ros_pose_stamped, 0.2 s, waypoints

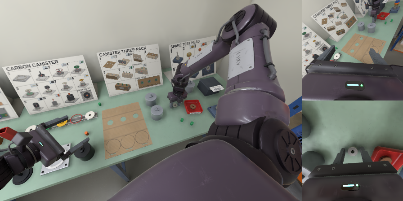R 414 -484 15, 0 0 -100, -31 -95 0, 48. L 456 49 238, 37 -81 -45, -91 -22 -34, 110. Base. Camera 116 -49 653, 51 -40 -76, -61 -79 0
right_pose: {position: {x: 0.4138, y: -0.4836, z: 0.0150}, orientation: {x: -0.987, y: 0.159, z: -0.001, w: 0.000}}
right_gripper: {position: 0.0484}
left_pose: {position: {x: 0.4560, y: 0.0488, z: 0.2380}, orientation: {x: 0.613, y: -0.592, z: 0.486, w: 0.193}}
left_gripper: {position: 0.1100}
base: {forward: 0.0000, left: 0.0000, turn_left: 0.000}

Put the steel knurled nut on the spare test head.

right_pose: {position: {x: 0.4133, y: -0.4830, z: 0.0149}, orientation: {x: -0.987, y: 0.159, z: -0.001, w: 0.000}}
right_gripper: {position: 0.0084}
left_pose: {position: {x: 0.4560, y: 0.0489, z: 0.2379}, orientation: {x: 0.613, y: -0.592, z: 0.487, w: 0.193}}
